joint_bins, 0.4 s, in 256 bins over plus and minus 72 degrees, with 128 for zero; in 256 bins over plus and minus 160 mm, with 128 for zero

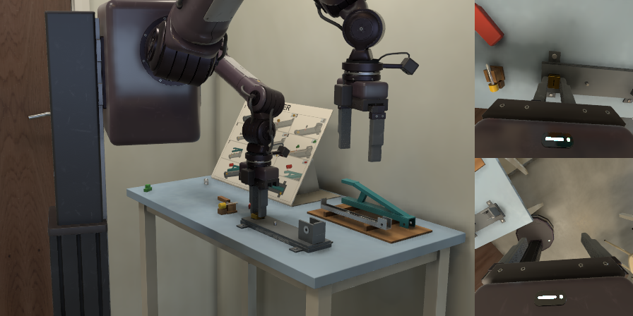R joints -15 128 25 128 -70 31 147, 376 -291 290, 0 0 -100, 0 -100 0, 110. L joints 85 52 -115 121 -66 -18 -4, 342 199 36, 0 0 -100, 34 -94 0, 23. Torso joints 759. Base. Camera -126 -1305 506, 26 94 -21, 96 -26 0

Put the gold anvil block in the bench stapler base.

128 128 128 128 128 128 128 255 127 128 128 127 129 127 127 1 128 128 128 128
